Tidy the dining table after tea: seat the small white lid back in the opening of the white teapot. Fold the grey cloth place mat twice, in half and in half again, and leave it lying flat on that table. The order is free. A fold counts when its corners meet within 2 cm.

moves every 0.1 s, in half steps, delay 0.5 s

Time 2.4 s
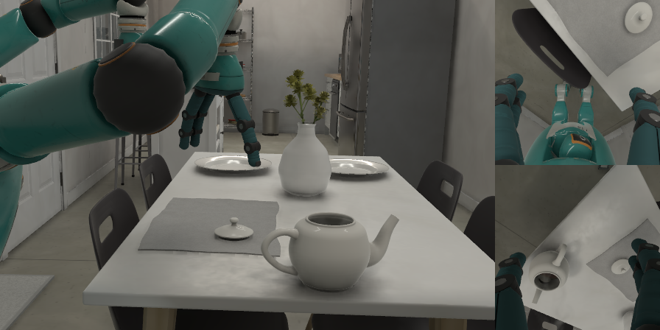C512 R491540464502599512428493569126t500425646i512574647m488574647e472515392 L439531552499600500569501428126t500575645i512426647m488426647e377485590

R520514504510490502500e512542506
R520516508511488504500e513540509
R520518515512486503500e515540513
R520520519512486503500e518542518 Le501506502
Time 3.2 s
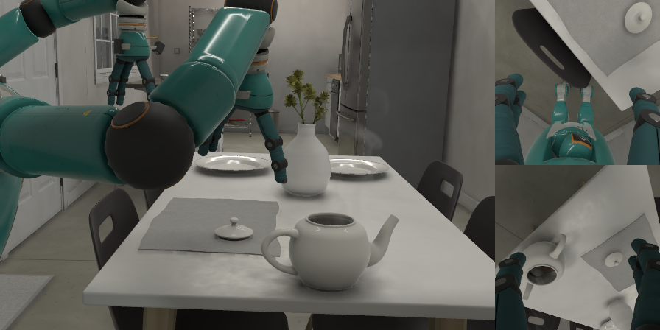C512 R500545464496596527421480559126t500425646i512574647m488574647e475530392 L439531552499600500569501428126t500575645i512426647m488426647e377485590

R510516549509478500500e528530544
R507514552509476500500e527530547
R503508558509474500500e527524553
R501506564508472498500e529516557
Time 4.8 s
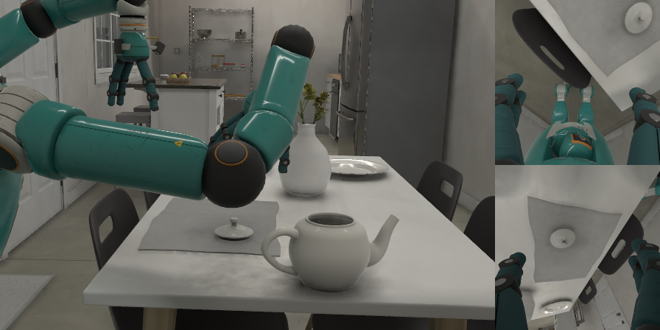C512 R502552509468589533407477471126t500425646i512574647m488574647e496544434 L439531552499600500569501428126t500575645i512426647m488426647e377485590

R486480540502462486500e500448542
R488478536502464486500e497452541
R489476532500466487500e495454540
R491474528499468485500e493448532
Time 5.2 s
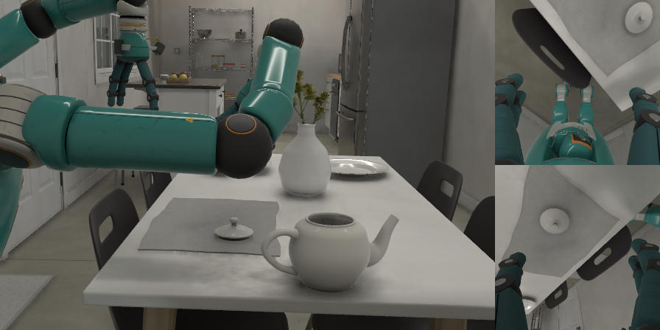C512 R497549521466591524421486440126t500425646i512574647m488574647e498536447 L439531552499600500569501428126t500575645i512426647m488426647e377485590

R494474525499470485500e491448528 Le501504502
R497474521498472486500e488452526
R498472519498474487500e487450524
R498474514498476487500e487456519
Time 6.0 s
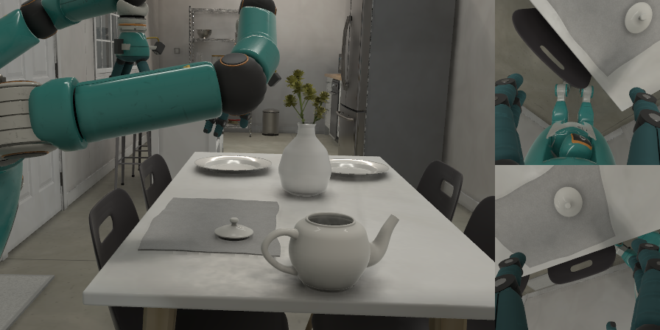C512 R493539536478597508461499408126t500425646i512574647m488574647e496514464 L439531552499600500569501428126t500575645i512426647m488426647e377485591

R504476505498486490500e486468509
R504478505498488492500e487472506
R504480503498490492500e488474503
R504482500498490492500e488474503
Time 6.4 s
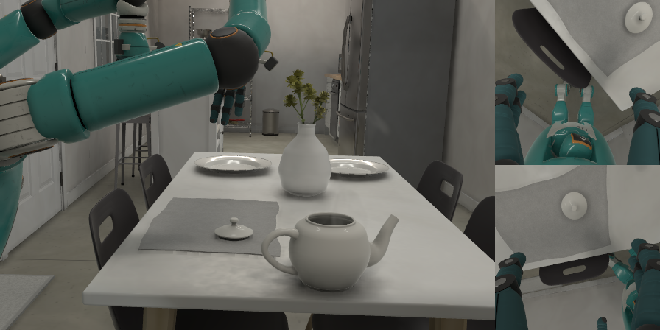C512 R493533538486599504476501403126t500425646i512574647m488574647e493505468 L439531552499600500569501428126t500575645i512426647m488426647e377486591

R504484500499492494500e490478502
R503486501499494494500e492484502
R502488499e495488503
R502492499499496498500e496492502
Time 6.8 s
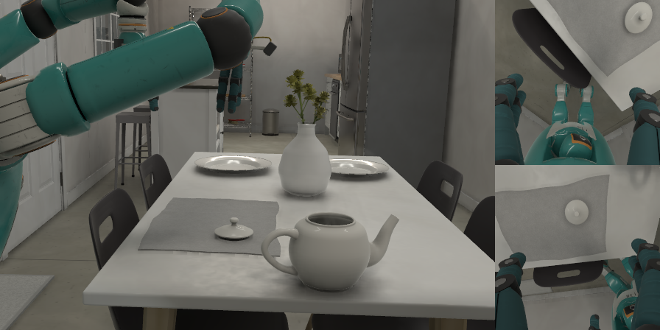C512 R493528540494600502487501401126t500425646i512574647m488574647e490498470 L439531552499600500569501428126t500575645i512426647m488426647e377485591

R502496499499498498500
hold
hold
hold
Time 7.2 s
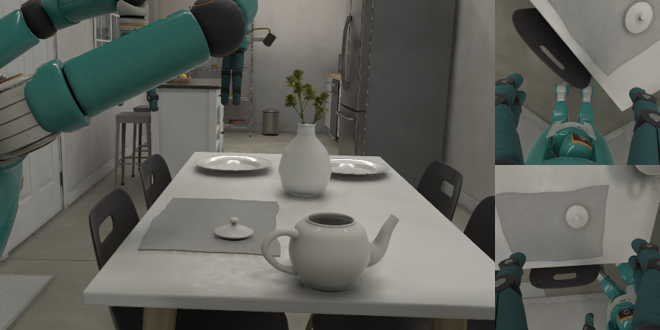C512 R494524540499600500494500400126t500425646i512574647m488574647e488493471 L439531552499600500569501428126t500575645i512426647m488426647e377485591

R500528500t500506500i500494500m500494500e502500490
R500556500t500512500i500488500m500488500e508506483
R502576499i500489500m500489500e514520482
R503586501t500510499i500490499m500490499
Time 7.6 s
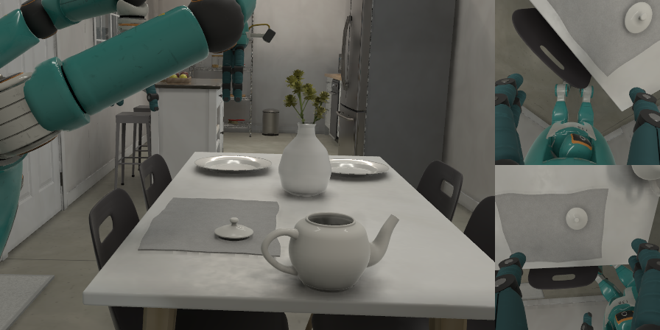C512 R495523540500600500495500400126t500425646i512574647m488574647e487492471 L439531552499600500569501428126t500575645i512426647m488426647e377485591

R503592501t500507500i500489500m500489500
R500590500t500506500i500489500m500489500
R500590500t500506500i500488500m500488500
R500590500t500506500i500489500m500489500
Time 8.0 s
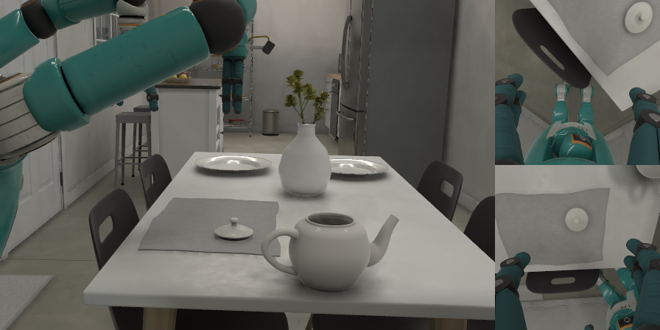C512 R495531540500600500495500400114t500433646i512565647m488565647e488493469 L439531552499600500569501428126t500575645i512426647m488426647e377485591

R503590501t500507500i500489500m500489500
R503590501t500508500i500488500m500488500
R500590500501498502500t500509500i500488500m500488500
R500588500t500509500i500488500m500488500
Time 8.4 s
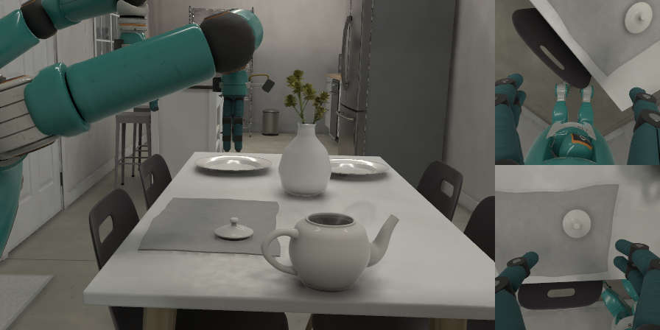C512 R495551540500600500495500400093t500442646i512553647m488553647e492500466 L439531552499600500569501428126t500575645i512426647m488426647e377485591

R502580499t500509500i500488500m500488500
R500570500t500509500i500495500m500495500
R500554500t500511500i500494500m500494500
R500538500t500512500
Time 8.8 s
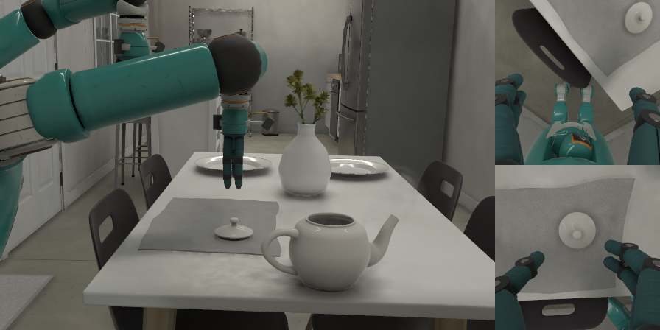C512 R496571540500600500495500400071t500451646i512539647m488539647e494508466 L439531552499600500569501428126t500575645i512426647m488426647e377485591

R500518500t500505500i500498500m500498500
Rt500507498i500493498m500493498
R500500500t500504500i500499500m500499500
Rt500506499i500496499m500496499
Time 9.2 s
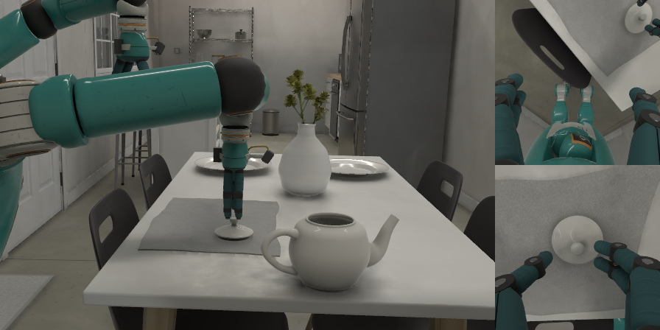C512 R496587540500600500495500400050t500461646i512528647m488528647e496516466 L439531552499600500569501428126t500575645i512426647m488426647e377485591

Rt500502501i500498501m500498501
Rt500504500i500496500m500496500
Rt500504500i500496500m500496500
Rt500505500i500495500m500495500
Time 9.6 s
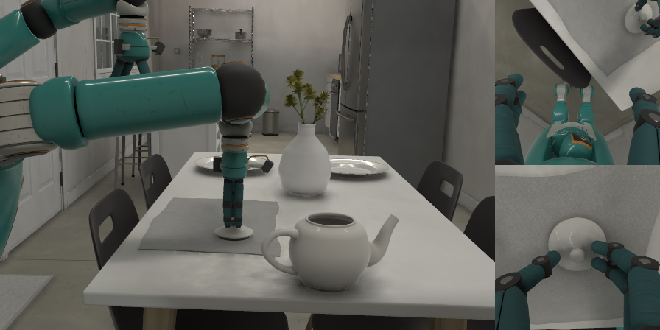C512 R496591540500600500495500400035t500471645i512523646m488523646e496519467 L439531552499600500569501428126t500575645i512426647m488426647e377485591

Rt500505500i500495500m500495500
Rt500505500i500496500m500496500
Rt500505500i500495500m500495500
Rt500505500i500495500m500495500
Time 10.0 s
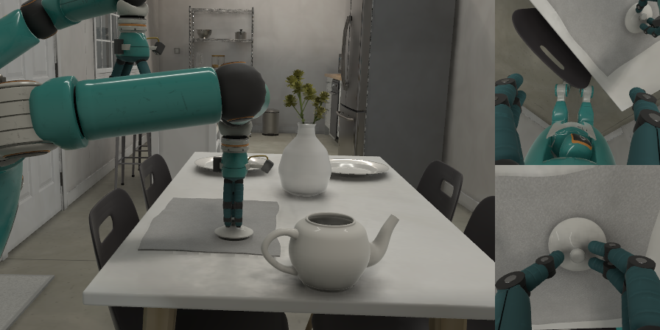C512 R496591540500600500495500400028t500475645i512520646m488520646e496519467 L439531552499600500569501428126t500575645i512426647m488426647e377485591

Rt500505500i500495500m500495500
Rt500499500i500501500m500495500
Rt500504498i500497498m500497498
Rt500510496i500493497m500494497
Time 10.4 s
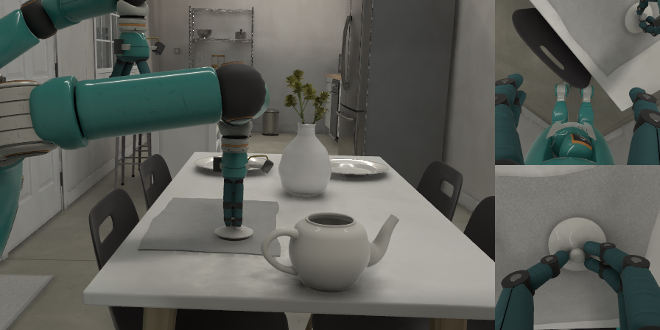C512 R496591540500600500495500400017t500481645i512515646m488515646e496519467 L439531552499600500569501428126t500575645i512426647m488426647e377485591

hold
hold
Ri500493498m500494498
Rt500508497
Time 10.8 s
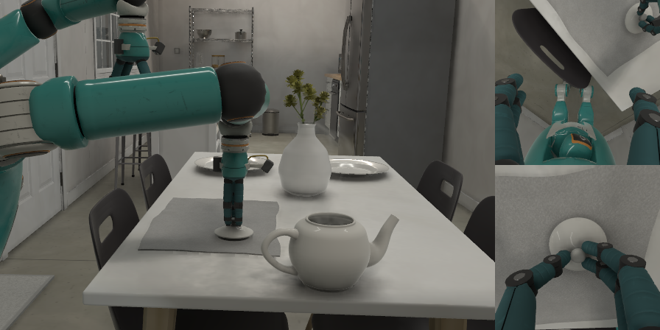C512 R496591540500600500495500400013t500483646i512514647m488512647e496519467 L439531552499600500569501428126t500575645i512426647m488426647e377485591

hold
R500496500
R502474499
R504448494
R511426481
R520416466e496456464
R528420447t500509496i500492497m500493497
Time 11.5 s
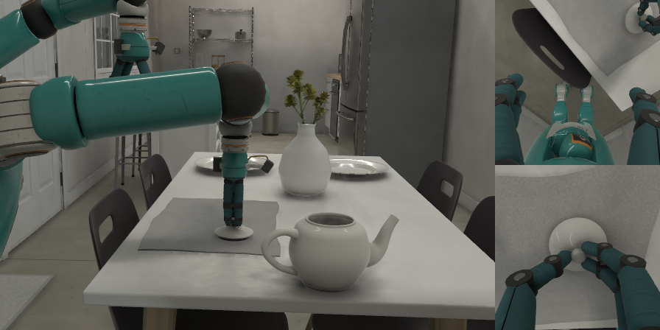C512 R496591540500600500495500400010t500485645i512513646m488512646e496519467 L439531552499600500569501428126t500575645i512426647m488426647e377485591

R536432432t500511496i500491497m500492497
R544442424t500512495i500490496m500491496
R545446421
R544450420
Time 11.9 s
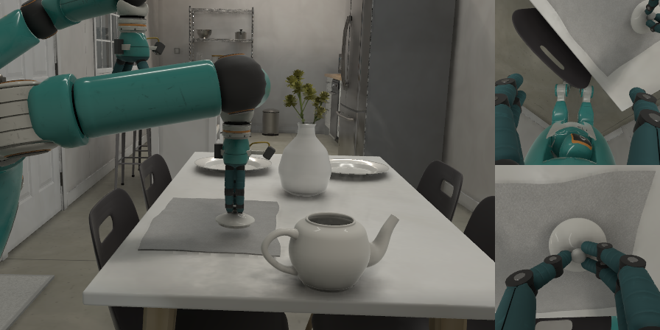C512 R497581538500600500495500400010t500485645i512513647m488512646e496515464 L439531552499600500569501428126t500575645i512426647m488426647e377485591

R546452419
R548460415
R549468412
R549480412
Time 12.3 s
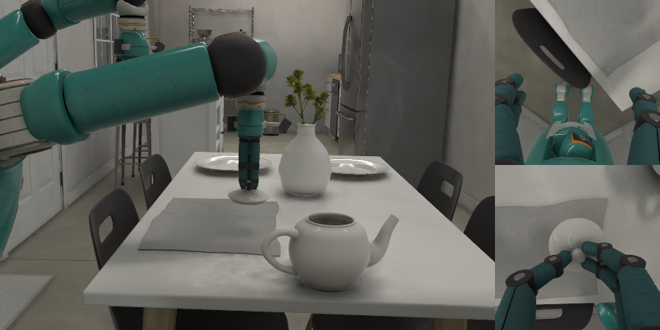C512 R505566525500600501495501400010t500485645i512512647m488512646e495508450 L439531552499600500569501428126t500575645i512426647m488426647e377486591

R547490416
R542498425
R537502434
R531504448
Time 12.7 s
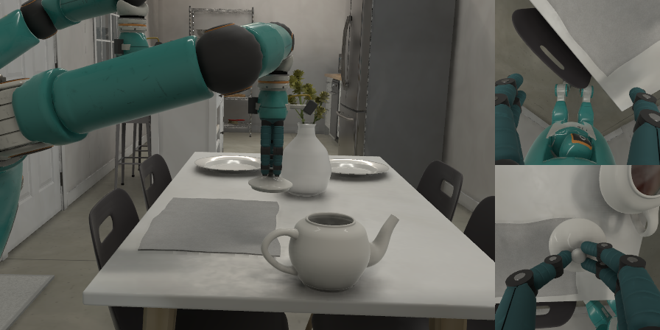C512 R515555507500600501496501400010t500485645i512512646m488512646e493506435 L439531552499600500569501428126t500575645i512426647m488426647e377486591

R521502461
R510500480
R504500494
hold
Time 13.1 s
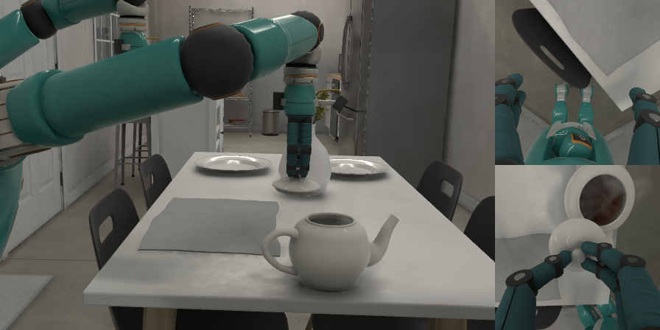C512 R525553488500600501495501400010t500485645i512512646m488512646e490507424 L439531552499600500569501428126t500575645i512426647m488426647e377486591

hold
R519506498e502492508
R538512495e505494515
R539522495e507502514
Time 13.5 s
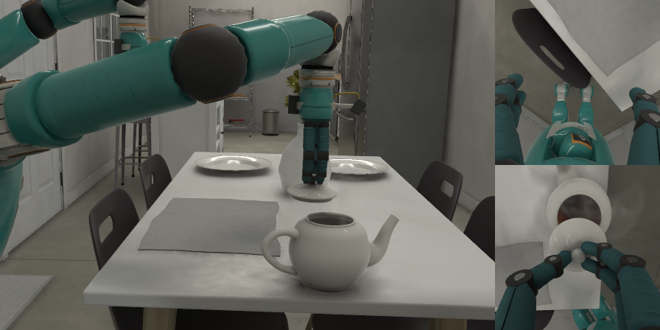C512 R530553480500600501496501400010t500485645i512512646m488512646e488508419 L439531552499600500569501428126t500575645i512426647m488426647e377486591

R531532494e507508510
R519532498e505508506
R506526499
R500514500
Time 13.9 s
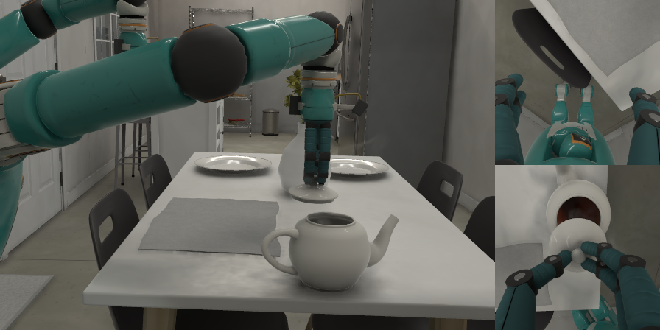C512 R531554479500600500495500400010t500485645i512512646m488512646e488507420 L439531552499600500569501428126t500575645i512426647m488426647e377485591

R500504500
hold
hold
hold
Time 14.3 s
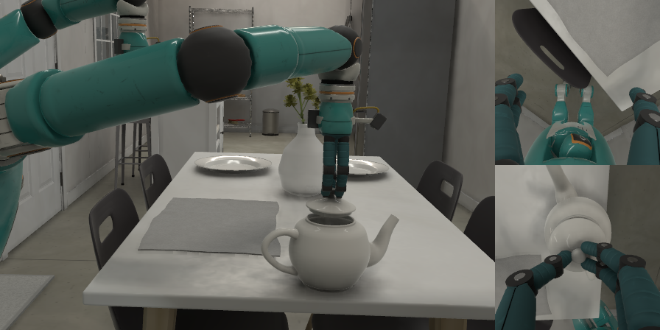C512 R538560479500600500496500400010t500485645i512512646m488512646e490508422 L439531552499600500569501428126t500575645i512426647m488426647e377485591

R500504500
R500508500
R500510500
R500512500
R500512500
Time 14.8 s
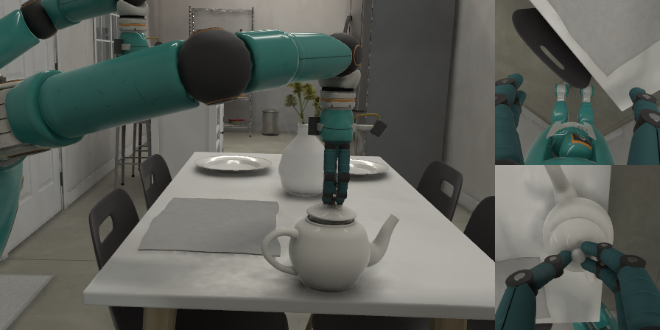C512 R538562479500600500495500400010t500485645i512512646m488512646e490508422 L439531552499600500569501428126t500575645i512426647m488426647e377486591

R500512500
R500500500
R500498500
hold
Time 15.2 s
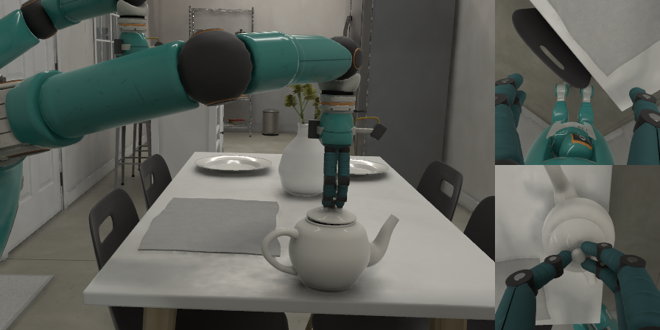C512 R538563479500600500495500400010t500485645i512512646m488512646e490509422 L439531552499600500569501428126t500575645i512426647m488426647e377486591

hold
hold
hold
Rt500509496i500492497m500493498 Lt500497500i500503500m500503500
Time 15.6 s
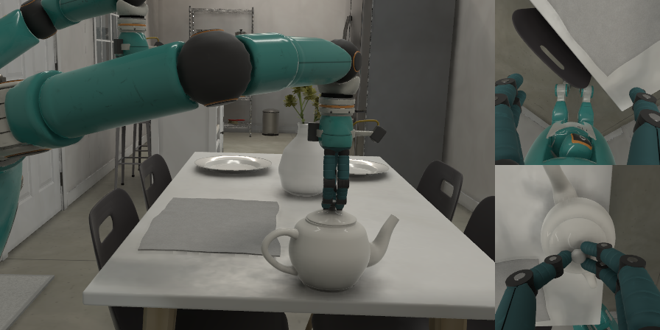C512 R538564478500600500495500400009t500485645i512512646m488511646e490509422 L439531552499600500569501428126t500575645i512426647m488426647e377486591

Rt500504499i500497499m500497499 Lt500488500i500512500m500512500
Rt500499500i500501500m500501500 Lt500488500i500512500m500512500
Rt500498500i500502500m500502500 Lt500490500i500511500m500511500
Rt500497500i500503500m500503500 Lt500493500i500511500m500511500
Rt500496500i500504500m500504500 Lt500494500i500511500m500511500
Rt500489500i500514500m500514500 Lt500494500i500511500m500511500
Rt500487500i500515500m500516500 Lt500494500i500511500m500511500
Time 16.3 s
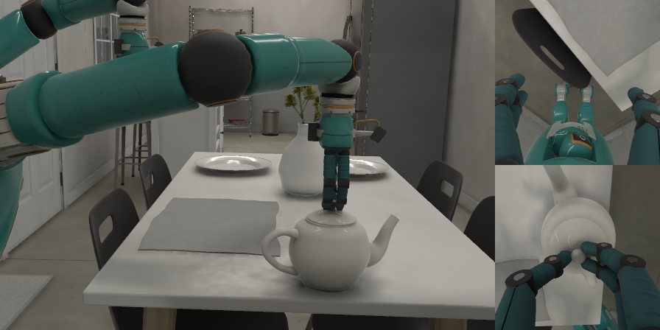C512 R538564479500600500495500400010t500485645i512512646m488512646e490509422 L439531552499600500569501428124t500571646i512430647m488430647e377486591

Lt500493500i500511500m500511500
Lt500492500i500511500m500511500
Lt500491500i500512500m500512500
Lt500491500i500512500m500512500
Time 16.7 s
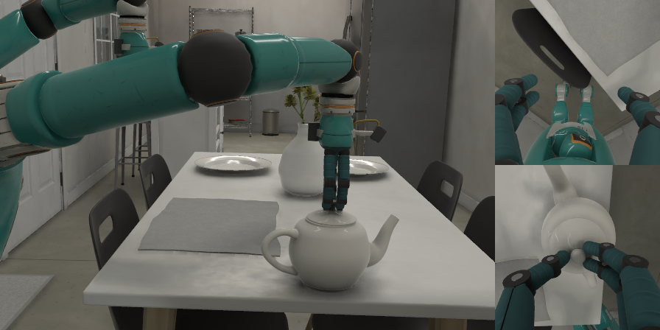C512 R538564479500600500495500400016t500481645i512515646m488515646e490509422 L439531552499600500569501428097t500559646i512445647m488445647e377486591

Lt500491500i500505500m500505500
Lt500492500i500505500m500505500
Lt500489500
Lt500498499i500504499m500504499
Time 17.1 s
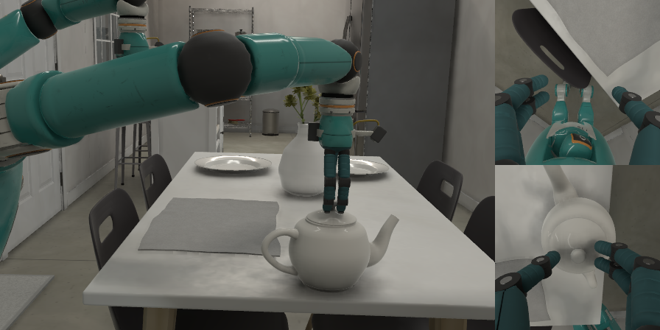C512 R538564479500600500495500400043t500469645i512529646m488530646e490509422 L439531552499600500569501428077t500551646i512458647m488458647e377486591

Lt500490498i500509498m500509498
Lt500498500i500501500m500501500
Lt500490498i500505499m500505499
Lt500499501i500496501m500496501
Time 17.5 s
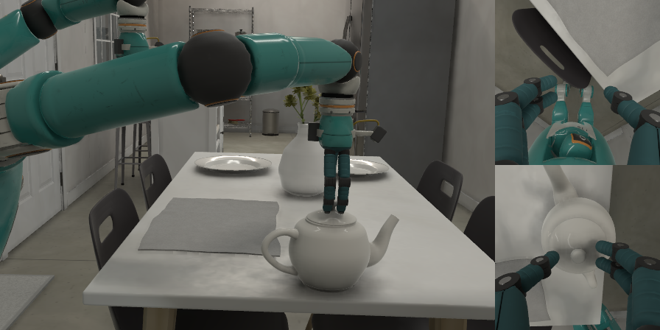C512 R538564479500600500495500400045t500469645i512530646m488531646e490509422 L439531552499600500569501428057t500541646i512467647m488467647e377486591

hold
R500498500
R498492501 L502502499t500501500
R497472504 L508518489500510500500
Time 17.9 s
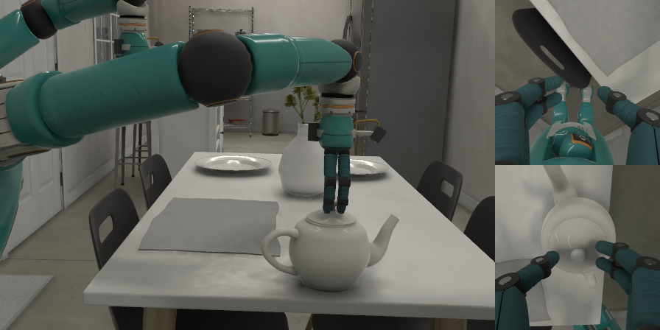C512 R538564479500600500495500400045t500469645i512530646m488531646e490509422 L439531552499600500569501428042t500532645i512474646m488474646e377486591

R494452510500502500500 L518538478500520500500
R476450533 L529560464500532500500
R453460560 L538578453500540500500
R437486581498502501500 L539584451500544500500
